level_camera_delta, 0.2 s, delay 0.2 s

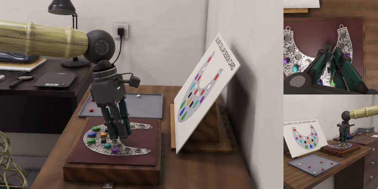R -56 449 925, 23 97 -10, -39 -1 -92, 13. Base. Camera 1380, 0 35 94, 100 -1 0

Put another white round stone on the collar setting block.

R500504501500500500495 B500500500
